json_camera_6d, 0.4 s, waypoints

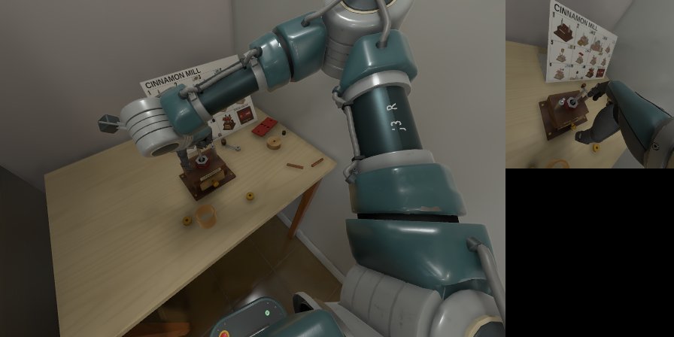R -161 -43 506, -5 55 84, 14 -83 55, 78, tips 15 0 124, 24 93 126, 6 93 125, -10 40 66, -22 39 60. Base. Camera 553, 0 -64 -77
{"arm": {"position": [-0.161, -0.043, 0.506], "rotation": [-0.989, -0.144, 0.033, 0.138, -0.826, 0.547], "gripper": 0.078, "thumb": [0.015, 0.000, 0.124], "index": [0.024, 0.093, 0.126], "middle": [0.006, 0.093, 0.125], "ring": [-0.010, 0.040, 0.066], "little": [-0.022, 0.039, 0.060]}, "base": [0.000, 0.000, 0.000]}

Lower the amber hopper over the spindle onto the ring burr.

{"arm": {"position": [-0.142, 0.093, 0.507], "rotation": [-0.984, -0.136, 0.111, 0.175, -0.764, 0.621], "gripper": 0.078, "thumb": [0.015, 0.000, 0.124], "index": [0.024, 0.093, 0.126], "middle": [0.006, 0.093, 0.125], "ring": [-0.010, 0.040, 0.065], "little": [-0.021, 0.039, 0.059]}, "base": [0.000, 0.000, 0.000]}
